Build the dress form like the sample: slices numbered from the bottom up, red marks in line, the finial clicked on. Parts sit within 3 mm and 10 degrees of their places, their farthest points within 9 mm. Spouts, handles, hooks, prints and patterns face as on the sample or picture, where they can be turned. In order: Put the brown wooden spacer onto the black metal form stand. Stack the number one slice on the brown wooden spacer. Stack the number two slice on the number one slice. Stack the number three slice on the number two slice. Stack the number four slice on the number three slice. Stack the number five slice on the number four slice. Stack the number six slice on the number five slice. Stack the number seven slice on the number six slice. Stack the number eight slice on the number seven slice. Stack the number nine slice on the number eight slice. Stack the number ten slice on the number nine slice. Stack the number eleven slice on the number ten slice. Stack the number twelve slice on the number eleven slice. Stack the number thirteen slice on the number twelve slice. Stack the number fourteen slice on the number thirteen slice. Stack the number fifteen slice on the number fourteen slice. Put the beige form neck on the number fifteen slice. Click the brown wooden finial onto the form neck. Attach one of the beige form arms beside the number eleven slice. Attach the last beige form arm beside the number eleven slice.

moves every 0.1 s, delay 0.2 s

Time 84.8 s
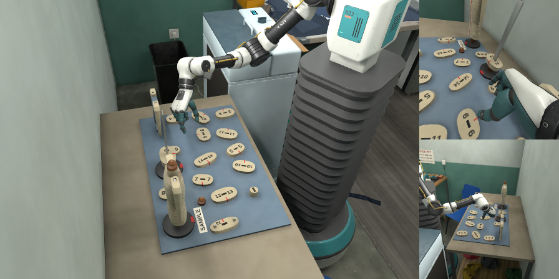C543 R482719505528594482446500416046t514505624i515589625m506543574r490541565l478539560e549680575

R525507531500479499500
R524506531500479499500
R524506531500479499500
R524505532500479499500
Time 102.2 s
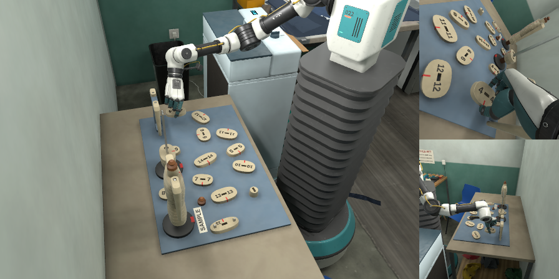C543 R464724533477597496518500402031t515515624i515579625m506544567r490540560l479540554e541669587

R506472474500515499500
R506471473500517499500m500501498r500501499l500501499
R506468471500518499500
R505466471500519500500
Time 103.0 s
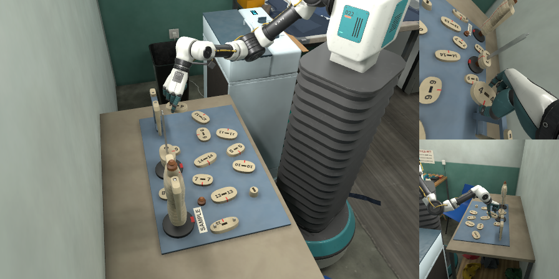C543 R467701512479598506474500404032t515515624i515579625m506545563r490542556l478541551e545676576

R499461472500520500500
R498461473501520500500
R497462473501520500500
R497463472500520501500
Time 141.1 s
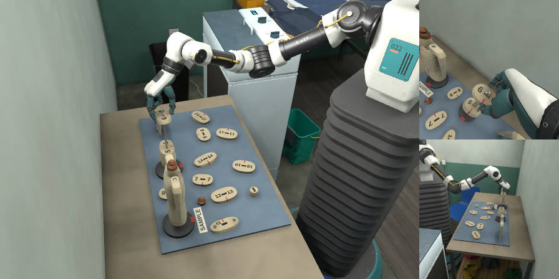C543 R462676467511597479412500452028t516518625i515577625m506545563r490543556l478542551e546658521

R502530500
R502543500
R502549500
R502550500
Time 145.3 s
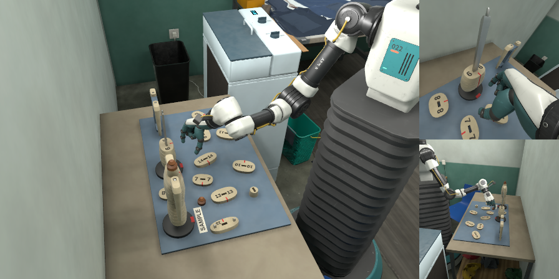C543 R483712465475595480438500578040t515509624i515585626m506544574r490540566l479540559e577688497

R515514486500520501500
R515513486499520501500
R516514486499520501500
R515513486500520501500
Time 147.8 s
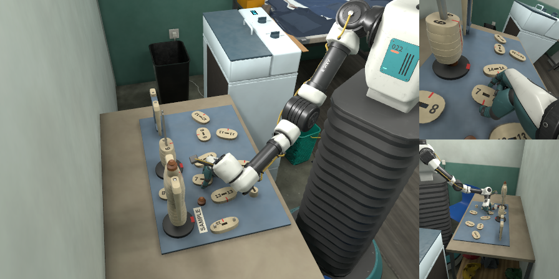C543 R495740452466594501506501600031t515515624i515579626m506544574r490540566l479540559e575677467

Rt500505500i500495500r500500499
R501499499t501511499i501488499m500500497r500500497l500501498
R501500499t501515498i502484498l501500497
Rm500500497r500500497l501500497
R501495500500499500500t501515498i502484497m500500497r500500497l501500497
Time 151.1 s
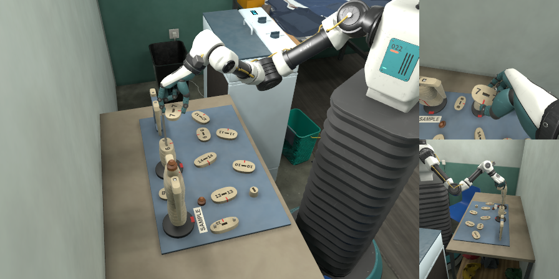C543 R471666461500595468400501504029t515517624i515576625m506545563r490543556l478542551e551668513

R482498513498483500500t502515497
R486503510498487500500
R492509506499492501500
R497508503
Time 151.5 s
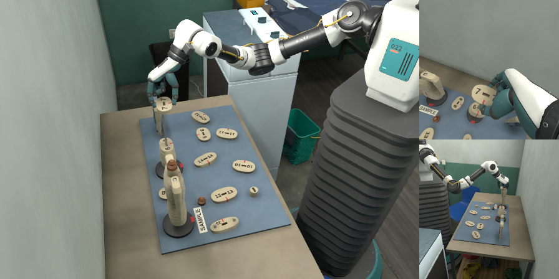C543 R463664466508594467402501479029t515517624i515576625m506545563r490543556l478542551e546658522

R500505501
hold
R502498499500500500500
hold
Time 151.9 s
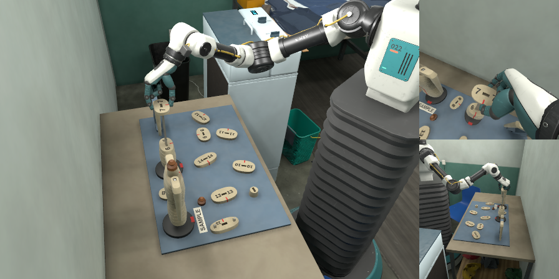C543 R461667467509594467403500474029t516517624i515576625m506545563r490543556l478542551e545657524

R502498500
R502501500
R502503501501500501500
R502504500
R502504500
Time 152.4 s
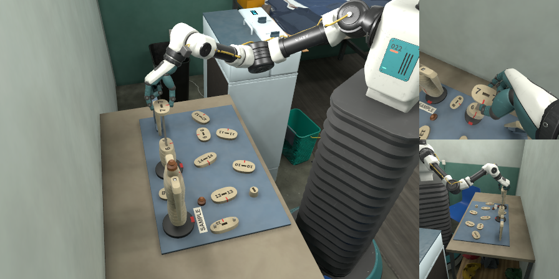C543 R461668467509594467403500474029t516517624i515576625m506545563r490543556l478542551e545657524

R502504500
R502504500
R502504500
R502504500
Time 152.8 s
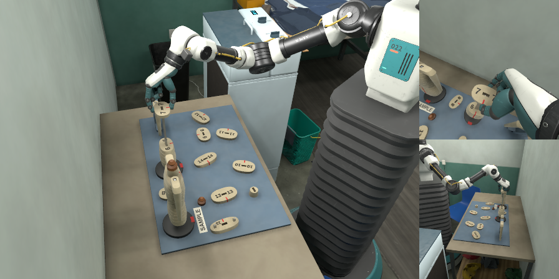C543 R461670467508594468403500474029t516517624i515576625m506545563r490543556l478542551e546658524

R501505500
R501503500
R502501500
hold
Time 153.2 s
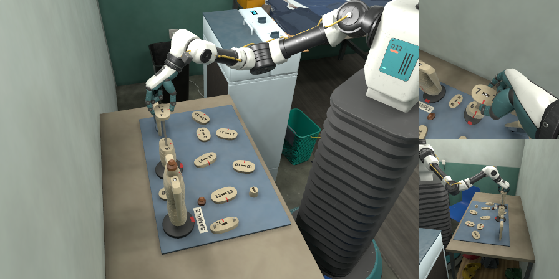C543 R461673467508594468403500474029t516517624i515576625m506545563r490543556l478542551e547659525

hold
hold
R501505499
R501514500
R502526500
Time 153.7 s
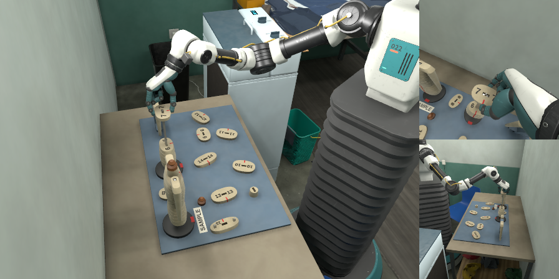C543 R461673468508594468403500474029t516517624i515576625m506545563r490543556l478542551e547659525

R502534500
R502542499
R501544500
R502543500
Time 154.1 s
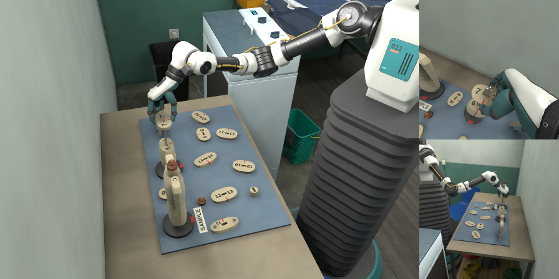C543 R461685467509594468403500474029t516517624i515576625m506545563r490543556l478542551e550662525

R502537500
R502528499
R501519500
R501511500
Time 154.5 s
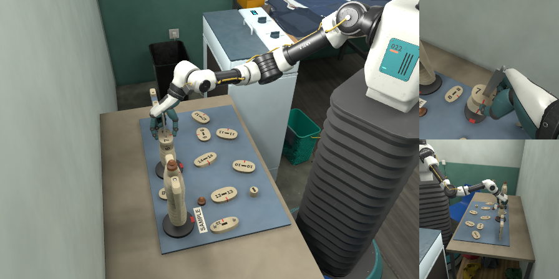C543 R461701467509594468403500474029t516517624i515576625m506545563r490543556l478542551e554668523

R502508500
hold
hold
R501499500
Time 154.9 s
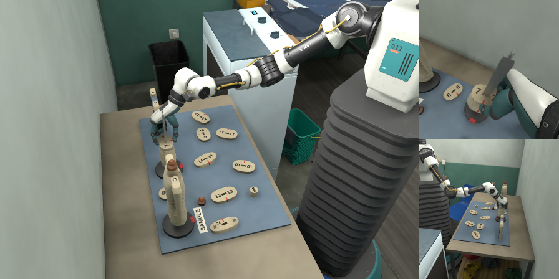C543 R461707467509594468403500474029t516517624i515576625m506545563r490543556l478542551e555670521

R501499500
hold
Rt500508499i501493499
R501497500t500501500i500500501
R501494502t500498500i500502500
R500490506t500496500i500504500
R504485515502497500500t500498500i500501499
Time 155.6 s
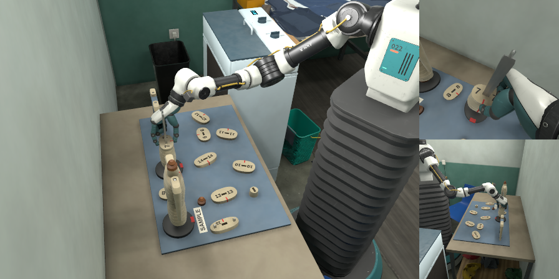C543 R461707468509594468403500474030t516516624i515578626m506545563r490543556l478542551e555670521

R510482524505493501500t500497500i500502500
R518484528507489503500t500494500i500506500m500499505r500498504l500500503
R525488526509486504500t499494500m500499506l500499503
R529493518510484504500i500504500m500500506r500498507l501498506
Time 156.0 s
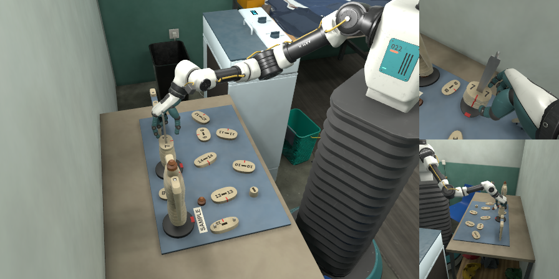C543 R463702474509596473405500469035t516513624i515581625m506545563r490543556l478542551e555667528

R528496509510483505500m500500506r500500504
R525499500510483505500m500500505r500500502l500500503
R521501492509483505500m500500504r500500502l500500502
R517503485509483506500m500500502r500500502
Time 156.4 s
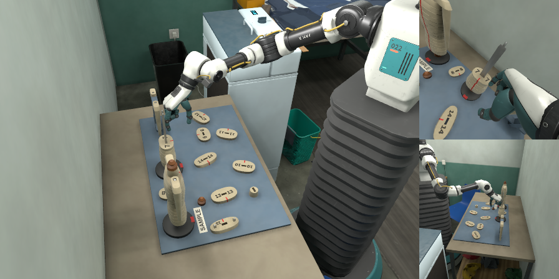C543 R473700482507599487414500449042t515508624i515586626m506544571r490541562l479540557e557660545

R515506479508483506500
R512508474508483507500r500500502l501500501
R510510472507483507500
R508513471507483508500r500499501
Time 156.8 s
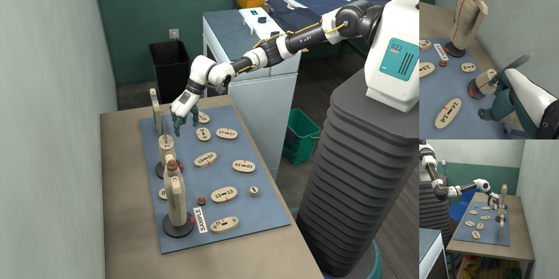C543 R480702476500600500428500430043t515507624i515586626m506544574r490541564l478540559e559663543

R506516473507483509500r500499501
R504519475506483509500l500499500
R502521477505483510500
R500522478505483510500
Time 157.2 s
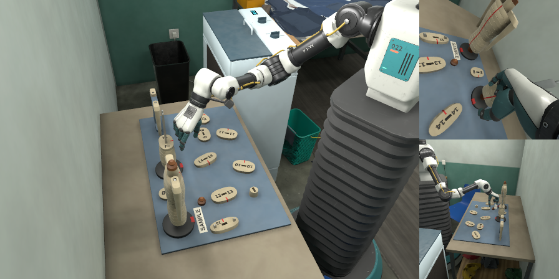C543 R482708466488599508447501416043t515507624i515586626m506544574r490540566l479540559e563674530

R498522478504483511500
R495522475504483511500
R492520473503483511500
R489518470503484510500
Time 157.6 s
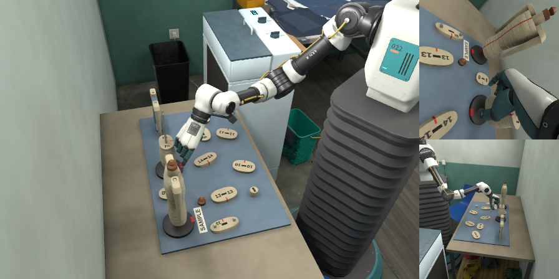C543 R481717457472596510467500405043t515507624i515586626m506544574r490540566l479539559e566681518

R487516469502484510500
R485516469501485510500
R484516471500487509500
R485515476500490507500
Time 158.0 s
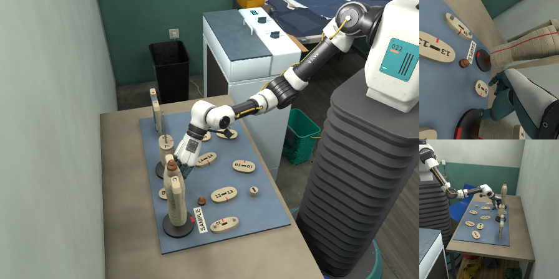C543 R475725445458591505489501401043t515507624i515586626m506544574r490540566l479539559e566682505

R489513484500494505500
R494509493500497503500
hold
hold
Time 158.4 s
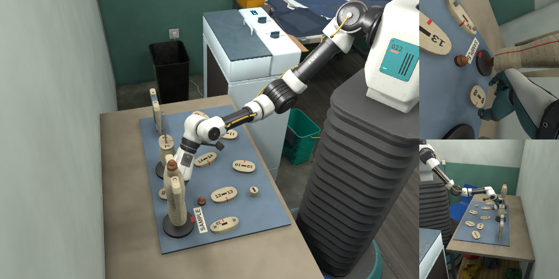C543 R469732436450587500501501400043t515507624i515586626m506544574r490540566l479539559e563678493

hold
hold
R499504500
R496509500500500499500
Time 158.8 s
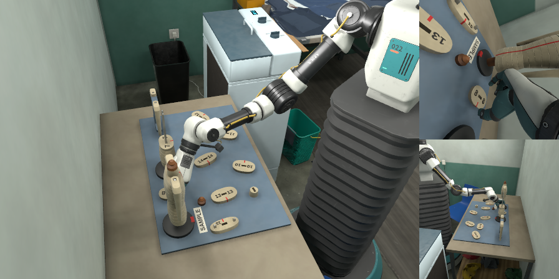C543 R469732436450586499502500400043t515507624i515586626m506544574r490540566l479539559e562677492

R494512500
R495512500t500505500i500496500
R496511500
R497508500i500496500
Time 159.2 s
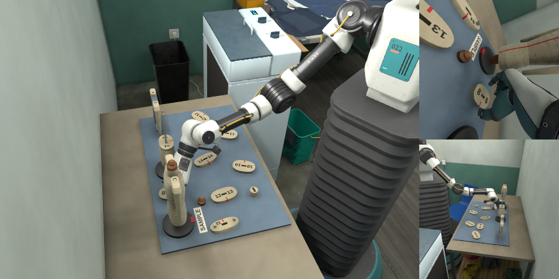C543 R467736436451587499502500400042t515508624i515586626m506544574r490540566l479539559e560675490

Rt500504500i500496500r500500499
Rt500499500i499500500r500501500
Rt500505500i500494500r500500499
Rt500500501i500501500r500500501
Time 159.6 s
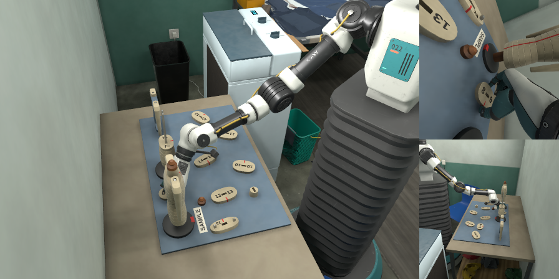C543 R465740436451587499502500400034t515513624i515580626m506544574r490540566l479539559e557672487

Rt500500501i500501500
Rt500503500i500496500r499500500
R501499500t501510499i501489499m500500498r500500498l500501498
Rt501515498i502484498m500500497r500500497l501500497
R501499500m500500497r500500497l501500497
R502496501t500516497i501484497m500500497r500500497l501501497
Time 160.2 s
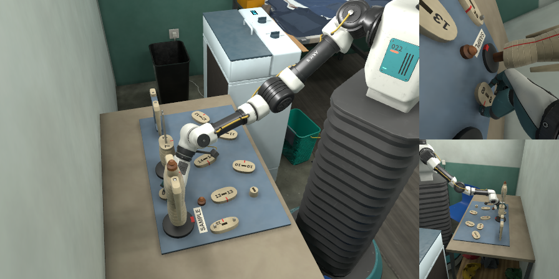C543 R465740436451587499502500400032t515514625i515578626m506544573r490540566l479539559e557671487

R502488501m500500497r500500497l501500497
R505480503500501500500m500500497r500500497l500500498
R510477507500504500500t501515498m500500497r500500497l500500498
R517480512500507500500
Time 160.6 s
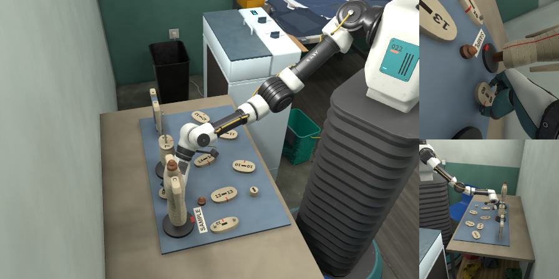C543 R465739436451587499501500400030t515515624i515577625m506544569r490540562l479540555e557672487

R521481514500509500500i502485498m500500497r500501497l500501498
R522481515500511500500
R521479514500513500500m500500497
R518474512500515500500
